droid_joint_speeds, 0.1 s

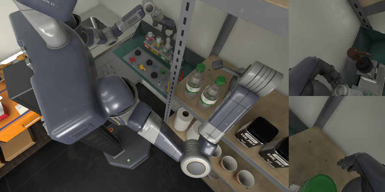R joints 63 69 -42 94 70 -99 -7, 493 -356 1230, 0 0 -100, 94 34 0, 96, tips 15 -12 123, 21 106 124, 4 106 125, -13 107 122, -28 104 102. L joints 32 55 -47 82 47 -79 -9, 607 158 1103, 6 1 -100, -84 54 -5, 17, tips 15 -29 125, 24 -61 126, 7 -61 125, -10 -43 56, -22 -42 51. Torso joints 716. Base. Camera 59 -432 1744, 23 43 -87, 82 -57 -7

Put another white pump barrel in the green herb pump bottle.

[0.00, 0.00, 0.00, 0.00, 0.00, 0.00, 0.00, 0.00, 0.000, 0.000, 0.000, 0.000, 0.000, 0.000, 0.000, 0.000, 0.000, 0.000, 0.000, 0.000, 0.000, 0.000, 0.000, 0.02, -0.07, -0.02, 0.00, -0.03, 0.05, -0.03, 0.97, 0.000, 0.000, 0.000, 0.000, 0.000, 0.000, 0.000, 0.000, 0.000, 0.000, 0.000, 0.000, 0.000, 0.000, 0.000, 0.000, 0.000, 0.000, 0.00]
